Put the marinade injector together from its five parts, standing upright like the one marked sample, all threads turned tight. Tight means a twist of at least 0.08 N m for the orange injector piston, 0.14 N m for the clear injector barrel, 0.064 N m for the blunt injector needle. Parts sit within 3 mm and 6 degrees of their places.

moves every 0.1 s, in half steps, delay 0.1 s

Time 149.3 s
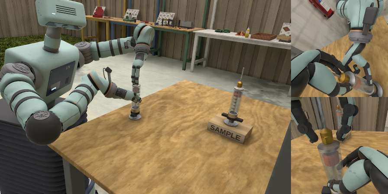C525 R497601463541562567585500448017t512519604i512560605m506538552e436586376 L498580463500600502501498600027t513481604i520441605m506441605e496556555

L500496500497412500500t500494500i500504500m500505500
L499496499497442500500m500505500
L499496501499470499500t500495500i500504500m500505500
L499496501t500496500i500504500m500505500
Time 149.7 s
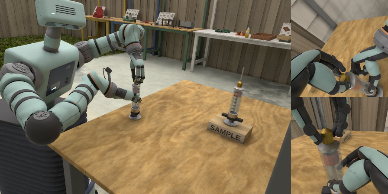C525 R497601463541561567585500448017t512519604i512560605m506538552e436586376 L498580463499600500446500584018t513476604i520445605m506446605e492544557

Lt500501500i500504500m500506500
Li500505500m500504500
Li500505500m500500499
Li500505500
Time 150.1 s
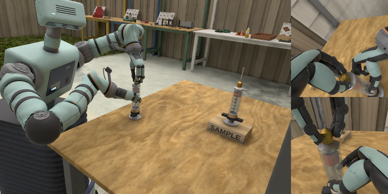C525 R497601463541562567585500448017t512519604i512560605m506538552e436586376 L498579463500600500445500583015t513477605i520450605m506450606e492543557

Li500505500
L499498501500516500500t500496499i499501499m499502499
L499498501500536500500t501490497i499504498m499505498
L499498501500560500500t501489497m499505498
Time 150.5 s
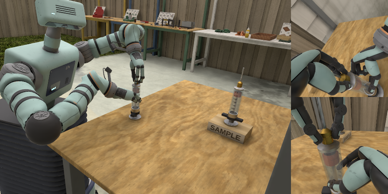C525 R497601463541561567585500448017t512519604i512560605m506538552e437586376 L498579463500600500452500588013t513476604i520452605m505450605e492544557

L499496501500578500500i499505498m500505498
L499496501500580500500t499489497i499506498m500505498
L499496501500576500500t498487496i498508497m500505498
L499496501500564500500t496486496m500506498
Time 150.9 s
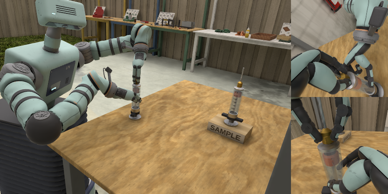C525 R497601463541562567585500448017t513519604i512560605m506538552e437586376 L498580463500600500506500600009t517473604i520452605m505451604e495554557

L497498500500552500500t495485495i498510496m500507497
L497496500500538500500t493487496i498509497
L497496500500526500500t493488496m500505498
L499496501500514500500t493486495m500506497
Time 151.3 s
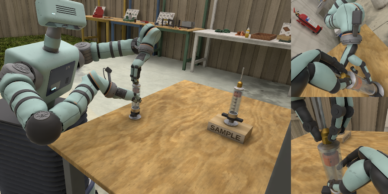C525 R497601463541562567585500448017t513519604i512560605m506538552e437586376 L498580463500600500540500592009t518473604i520452605m505452604e497559551

Lt496488496i499508497m500505498
L497496503500496500500t497495499i500503499m500502499
L497496500500490500500t500501500i500499500m500499500
L497496500500484500500m500498500
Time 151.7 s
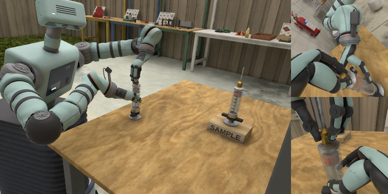C525 R497601463541562567585500448017t513519604i512560605m506538552e437586376 L498579463500600500541500591009t518474604i521451606m504453605e497560551

L499498501500480500500t499502500i500498500m500497500
L499498501500486500500t499502500i500498500m500497500
Lt499505500i500493500m500493500
Lt497506500i500491500m501492500
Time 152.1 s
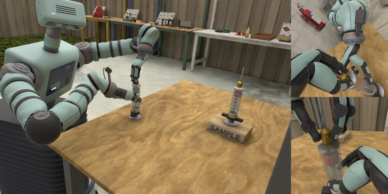C525 R497601463541562567585500448017t513519604i512560605m506538552e437586376 L498579463500600500531500595015t518476604i520449606m504449605e497559553

Lt496505500i500493500
Lt496501500
Rt501531488i505470489 Li499500500
Rt500515496i502485497 L499492501500498500500t498504500i500495500m500494501
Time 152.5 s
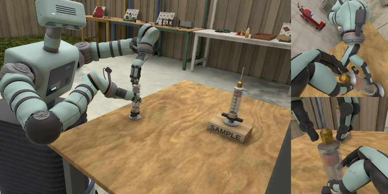C525 R497601463541562567585500448017t513519604i512560605m506538552e437586376 L498579463500600500531500595027t514481604i520441606m505442605e497559553

R499496501t500499500i499500500 L499484501500494500500t499510500i500490500m500489501
R499494501i498501500 L499470501500486500500t499515500i500485500m500484500
Rt500498500 L497456503500478500500t500513500i500488500
Rt500499500i500501500 L496444501501472499500
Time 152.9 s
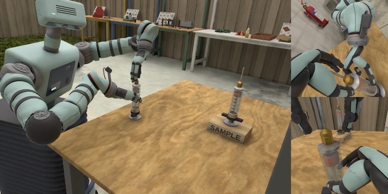C525 R497601463541562567585500448021t512517604i512562605m506538552e437585376 L498575463499600500524500597050t512491605i520429606m505429605e496556553

Rt500498500i500503500 L497436500501468499500m500497500
Rt501490500i501510500m500499504 L499436501500468500500
Rt501487500i501514500m500499505 L499436501499468499500
R496494499t501485500i501515500m500500505 L500440506499468499500
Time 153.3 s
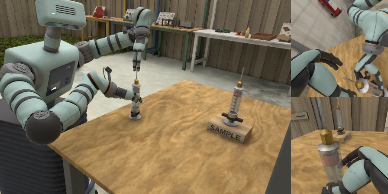C525 R497601463541562567585500448029t512512604i512568606m506537554e437585376 L498562463500600500500500600060t513497605i520425606m505424605e493546554

R493490493t500491500i500508499m500500505 L500444511500468500500
R488482484m500500505 L505454531500462500500
R482472476 L514464558500454500500
R478464468 L520474575500450500500
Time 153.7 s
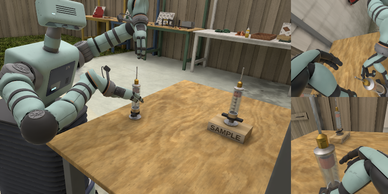C525 R496598460541561567585500448045t513500604i512579605m506537561e435584374 L499551468500600500472500596060t513497604i520425606m505424605e489536557

R474460464m500500501 L521482580500452500500
R475464466 L516488565500462500500
R482474476 L509492541500476500500
R490484484 L505496523501488499500
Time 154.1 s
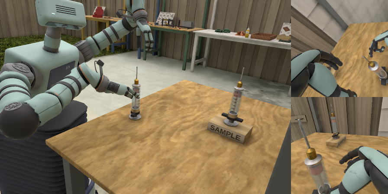C525 R491591452541562567585499448046t513500604i512579605m506537562e426576368 L504548483500600499443501582060t513497604i520425606m505424605e483532570

hold
hold
hold
hold
